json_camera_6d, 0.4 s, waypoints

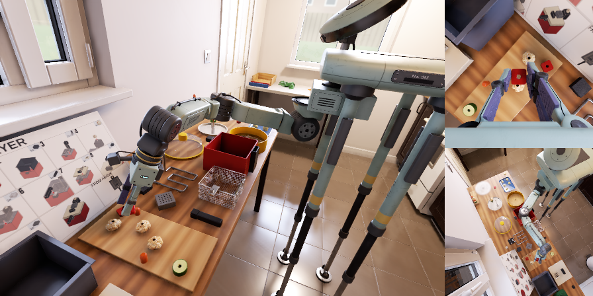R -254 150 579, -46 84 29, -35 -47 81, 30. Base. Camera 546, 7 -87 -48
{"arm": {"position": [-0.254, 0.150, 0.579], "rotation": [-0.817, -0.276, -0.507, -0.346, -0.469, 0.813], "gripper": 0.030}, "base": [0.000, 0.000, 0.000]}

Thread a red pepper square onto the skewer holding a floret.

{"arm": {"position": [-0.226, 0.074, 0.650], "rotation": [-0.871, -0.407, -0.275, -0.051, -0.483, 0.874], "gripper": 0.028}, "base": [0.000, 0.000, 0.000]}
